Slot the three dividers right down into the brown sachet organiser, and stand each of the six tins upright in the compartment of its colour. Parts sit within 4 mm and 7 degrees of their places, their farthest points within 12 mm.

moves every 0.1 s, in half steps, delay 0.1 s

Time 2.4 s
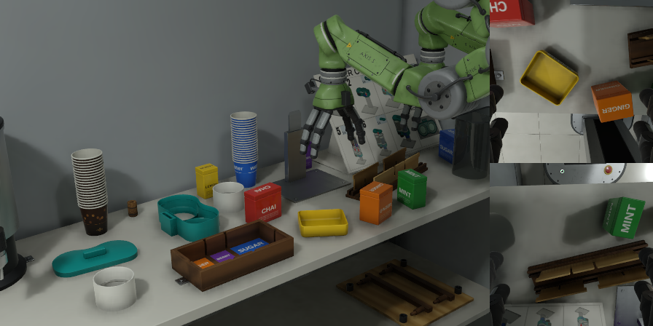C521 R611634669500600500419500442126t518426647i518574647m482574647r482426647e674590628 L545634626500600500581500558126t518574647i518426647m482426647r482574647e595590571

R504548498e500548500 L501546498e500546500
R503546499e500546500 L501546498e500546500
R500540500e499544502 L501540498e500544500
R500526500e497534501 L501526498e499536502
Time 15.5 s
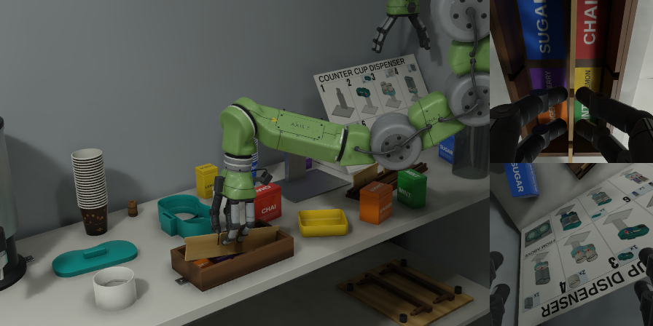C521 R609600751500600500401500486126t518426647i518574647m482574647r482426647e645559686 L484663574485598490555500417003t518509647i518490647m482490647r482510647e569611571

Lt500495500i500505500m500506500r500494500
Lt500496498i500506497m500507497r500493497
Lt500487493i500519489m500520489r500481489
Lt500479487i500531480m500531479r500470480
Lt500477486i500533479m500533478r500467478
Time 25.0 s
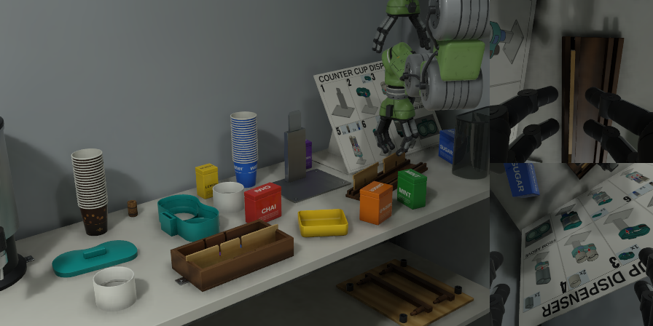C521 R609600751500600500401500486126t518426647i518574647m482574647r482426647e645559686 L598664701500600499575499434024t518520646i518480646m482481647r482520646e598592625

L499516497t500497500m500505500r500496500
L500506496t500497500i500504500m500505500r500496500
Lt500497500i500504500m500505500r500496500
Lt500497500m500505500r500496500
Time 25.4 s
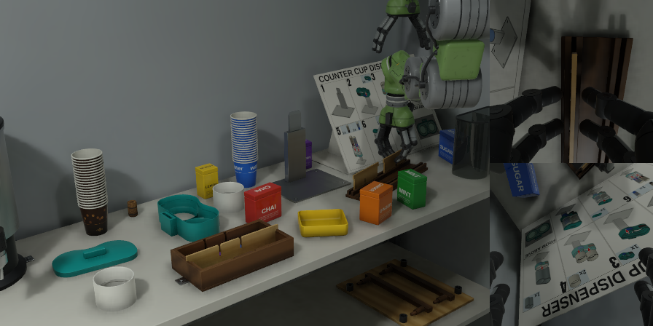C521 R609600751500600500401500486126t518426647i518574647m482574647r482426647e645559686 L597668702500600499575500434016t518516646i518484646m482487647r482515646e598593625

Lt500497501i500504501m500505500r500496501
Lt500497501i500504501m500505500r500496501
Lt500496500i500504500m500505500r500495500
Lt500495500i500506500m500505500r500494500
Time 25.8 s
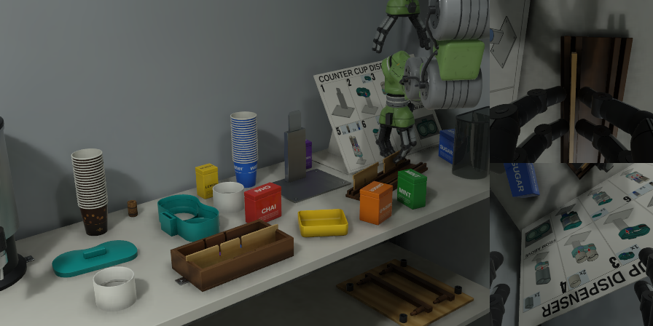C521 R609600751500600500401500486126t518426647i518574647m482574647r482426647e645559686 L597668702500600499575500434008t518512647i518488647m482492647r482511647e598593625

Lt500495500i500506500m500501500r500498499
Lt500498500i500505500
Lt500494497i500509495m500513494r500488494
Lt500485492i500522487m500526486r500475487
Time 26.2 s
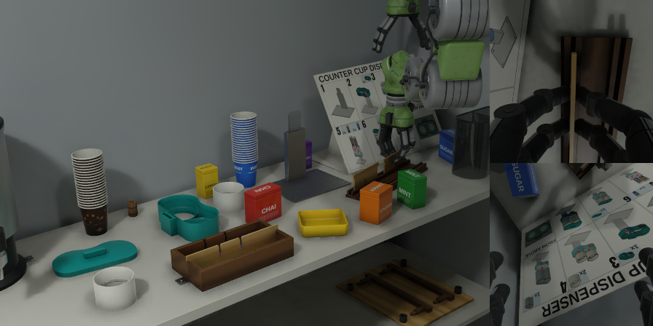C521 R609600751500600500401500486126t518426647i518574647m482574647r482426647e645559686 L597667701500600499575500434001t518510647i518492648m482492648r482510647e598593625

L499498497t500477486i500532478m500535476r500465478
L499486497t500477486m500535476r500465478
L499468497
L499438495t500478487
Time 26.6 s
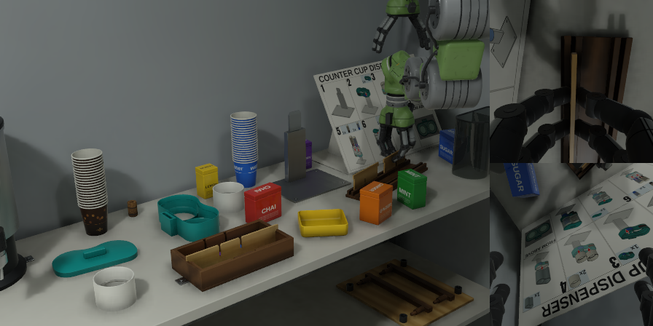C521 R609600751500600500401500486126t518426647i518574647m482574647r482426647e645559686 L597666701500600499575500434000t518507646i518494646m482494647r482508646e598593625

L494412490500502500500
L480406474500508500500e490476482
L463414457498518499500e483490469
L440442432498528499500
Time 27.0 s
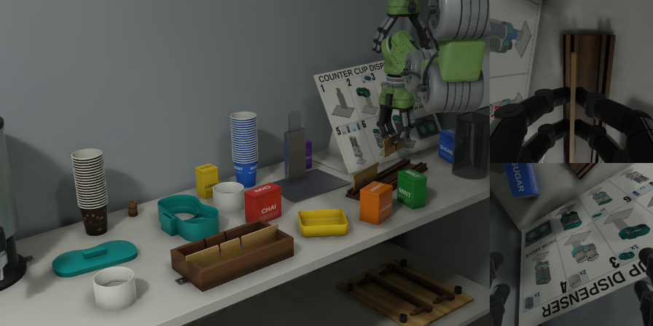C521 R610600751500600500401500486126t518426647i518574647m482574647r482426647e645559686 L595650698500600500572500431000t518507646i518494646m482494647r482508646e596589619

L422468412497536498500
L412490397497540498500
L409496395497542498500
L410502393497544498500
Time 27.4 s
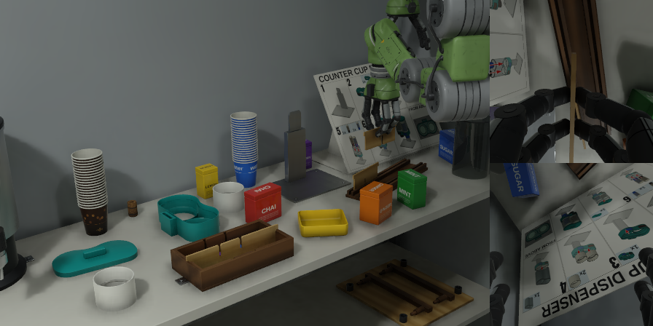C521 R609600751500600500401500486126t518426647i518574647m482574647r482426647e645559686 L579643681501600500553499415000t518507646i518494646m482494647r482508646e591593604

L409502395497544498500
L410504396497544498500
Re498498503 L409504395497544498500e488524446
L410506393498544499500
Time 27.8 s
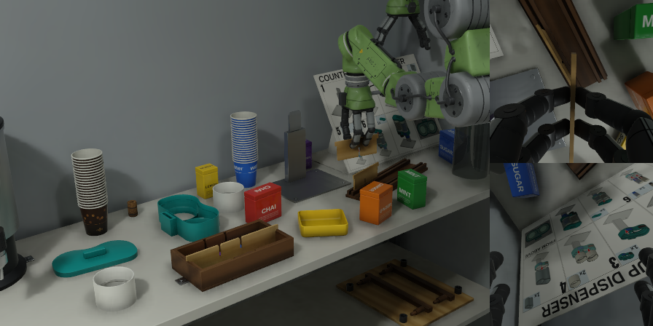C521 R609600751500600500401500486126t518426647i518574647m482574647r482426647e645559686 L561644660503600498524498403000t518507646i518494646m482494647r482508646e588597590

L410506393498544499500
L410504393497544498500
L410506393497544498500
L409506395498544499500
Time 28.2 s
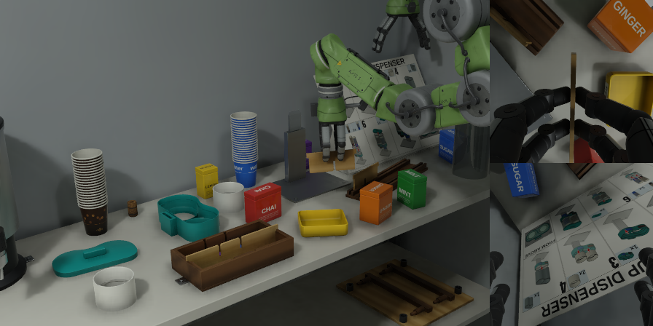C521 R609600751500600500401500486126t518426647i518574647m482574647r482426647e645559686 L542645639504600497493497400000t518507646i518494646m482494647r482508646e586601582

L409506395498544499500e481502482
L409506395498544499500e477496484
L410506393498544499500e469496489
L411508394498544499500e461500491
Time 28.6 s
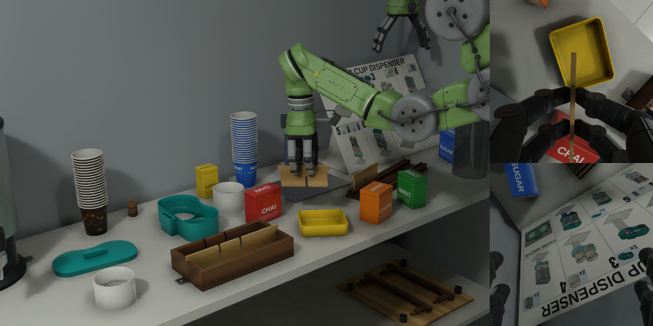C521 R609600751500600500401500486126t518426647i518574647m482574647r482426647e645559686 L523646619504600496463498407000t518507646i518494646m482494647r482508646e582601578

L410506393498544499500
L411508394498542499500
L410512396499542497500
L416514402499540497500
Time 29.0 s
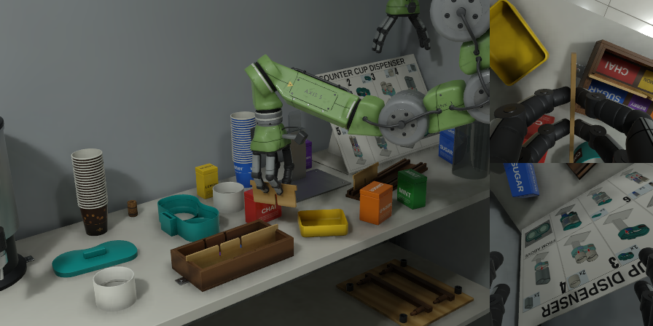C521 R609600751500600500401500486126t518426647i518574647m482574647r482426647e645559686 L505648598505600494437499422000t518507646i518494646m482494647r482508646e571602576

L424514409498538499500
L442514429497530501500
L462510454499520502500
L482508475
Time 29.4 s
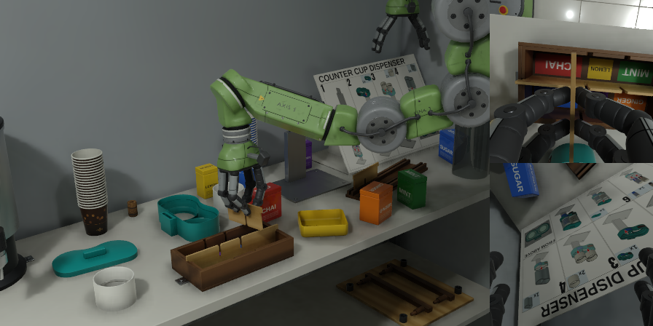C521 R609600751500600500401500486126t518426647i518574647m482574647r482426647e645559686 L490651582506600493421500439000t518507646i518494646m482494647r482508646e561604573

L496508491
L501506498
L503502499
hold
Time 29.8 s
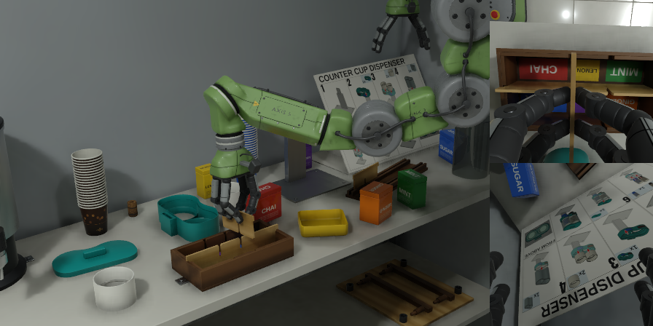C521 R609600751500600500401500486126t518426647i518574647m482574647r482426647e645559686 L488653580505600493419500441000t518507646i518494646m482494647r482508646e561605573

hold
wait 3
L504498500
hold
hold
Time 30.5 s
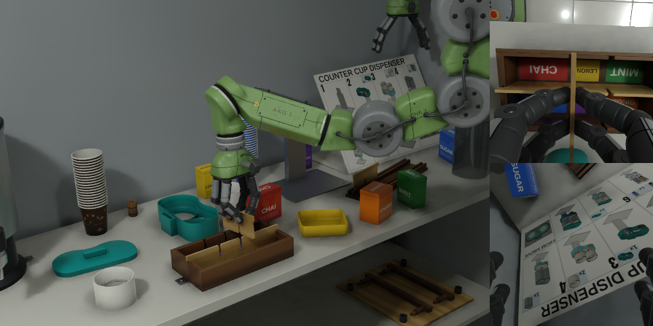C521 R609600751500600500401500486126t518426647i518574647m482574647r482426647e645559686 L489653580505600493419499441000t518507646i518494646m482494647r482508646e561605573

hold
L502502501500502500500r500467479
L503508502500504500500
L503514502
L504516500
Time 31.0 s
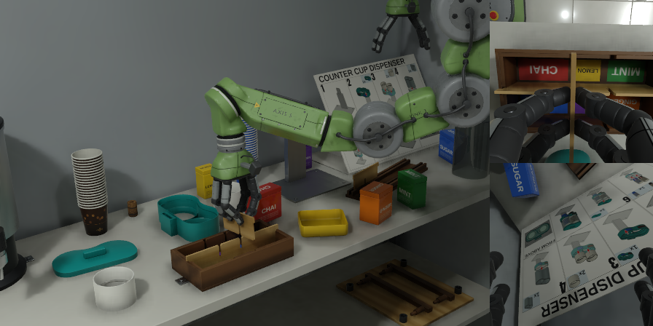C521 R609600751500600500401500486126t518426647i518574647m482574647r482426647e645559686 L489655580505600492418499442000t518507646i518494646m482494647r482508646e561606573

L503516499
L503516499
L500510500
L501510503
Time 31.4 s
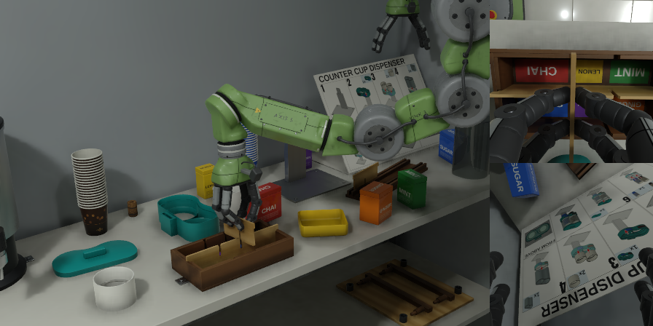C521 R609600751500600500401500486126t518426647i518574647m482574647r482426647e645559686 L489658580504600492418499442000t518507645i518494646m482494646r482508646e561607573

L501516503
L502520501503500499500
L503516499
L503508499502500501500
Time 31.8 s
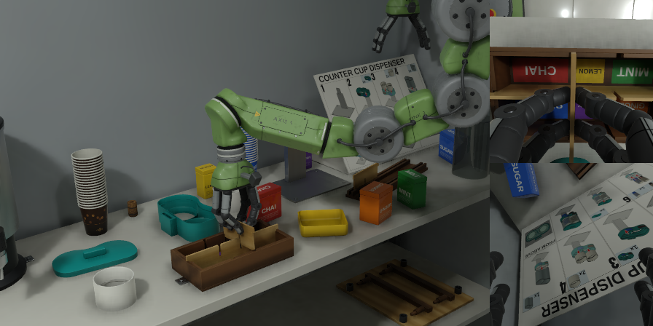C521 R609600751500600500401500486126t518426647i518574647m482574647r482426647e645559686 L489660581505600493418500442000t519507645i518494646m482494646r482508646e561608573

hold
hold
L505520496510500503500
L507538492515500506500
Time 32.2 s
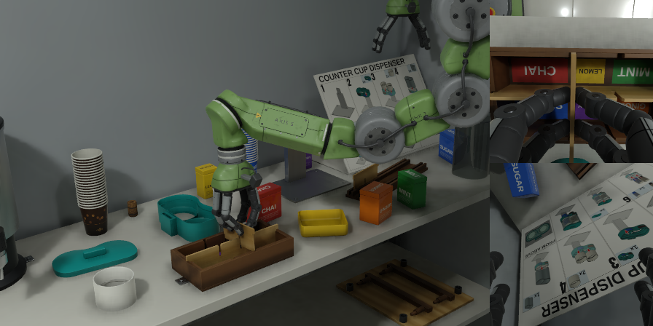C521 R609600751500600500401500486126t518426647i518574647m482574647r482426647e645559686 L489661580503600495418500443000t519507645i518494646m482494646r482508646e562609572

L506548494513500505500
L505542496
L504528498
Le497510501
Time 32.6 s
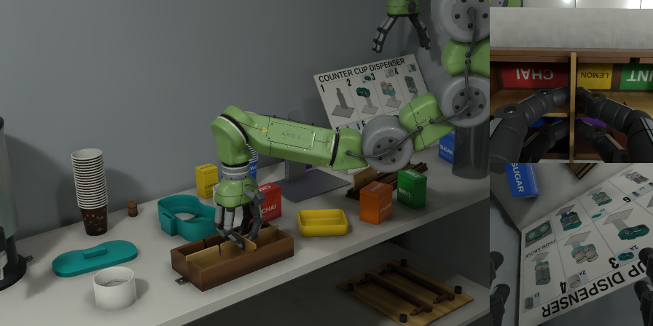C521 R609600751500600500401500486126t518426647i518574647m482574647r482426647e645559686 L489668580501600501418501443000t519507645i518494646m482494646r482508646e565613571

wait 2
L503504499t500483491i500524486m500528484r500474487
L503502499t500494497i500509496m500510495r500491496
Lt500501500i500499500m500499500r500501500
L503500499t500501500i500499500
L503488499t500502500i500499500m500499500r500501500
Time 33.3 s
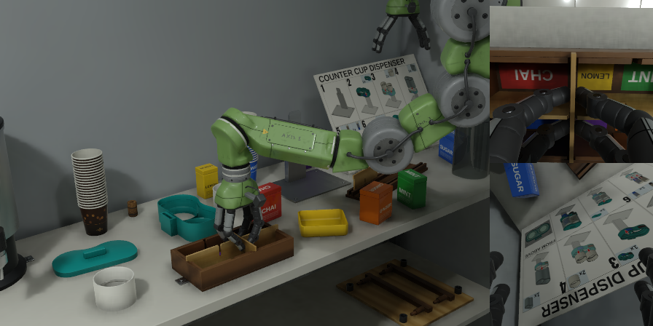C521 R609600751500600500401500486126t518426647i518574647m482574647r482426647e645559686 L489668580501600501418501443001t519509646i518492646m482492647r482510647e565613571

L502470501t500502500i500498500m500498500r500501500
L508444507500502500500t500505500i500494500m500493500r500505500
L519428516500508500500t500511500i500487499m500485499r500512499
L538434538500516500500t500512500i500486500m500485499r500513499
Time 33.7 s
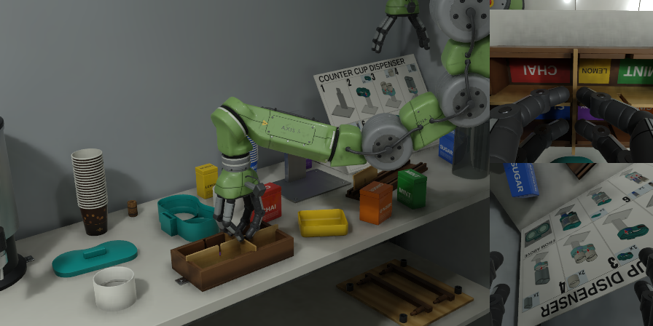C521 R609600751500600500401500486126t518426647i518574647m482574647r482426647e645559686 L491659581501600501417501444012t519515646i518487646m482486647r482514647e566610571

L555452560500526500500m500490500r500510500
L573478580499534497500e545504517
L584494594501538498500e553510517
L590504599501540498500e555512514
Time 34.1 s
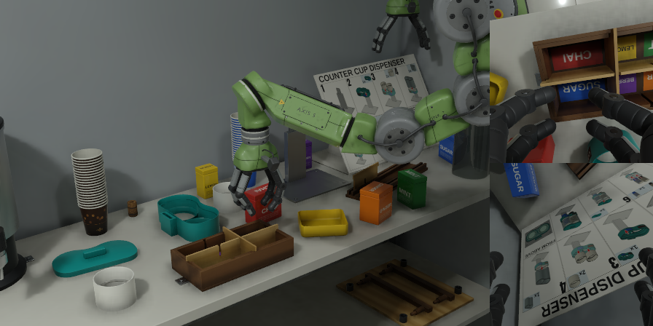C521 R609600751500600500401500486126t518426647i518574647m482574647r482426647e645559686 L504653597500600500407501464031t519524646i518477646m482477647r482524646e575610574

L592506601500542500500e549508511
L592508601501544498500e542508508
L592506601501544498500e534506509
L592506601501542498500e526504511
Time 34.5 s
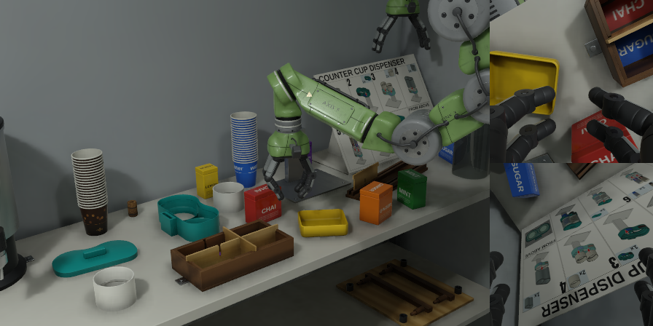C521 R609600751500600500401500486126t518426647i518574647m482574647r482426647e645559686 L523654617500600500400500493031t519524646i518476646m482477647r482524646e585612576

L590506599501542498500e520502514
L590506599501542498500e512502519
L592506601501542498500e508502526
Re499498502 L592504601501542498500e503504534
